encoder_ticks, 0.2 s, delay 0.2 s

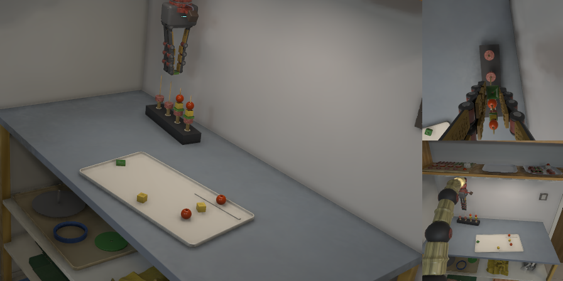R joints -20 51 8 41 0 79 -76, 793 278 183, 1 1 -100, 100 10 1, 21. Torso joints 29. Base. Camera 122 -1260 691, 43 81 -40, 90 -42 12
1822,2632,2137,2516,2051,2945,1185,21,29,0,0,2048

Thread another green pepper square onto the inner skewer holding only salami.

1814,2639,2132,2509,2051,2956,1184,15,29,0,0,2048
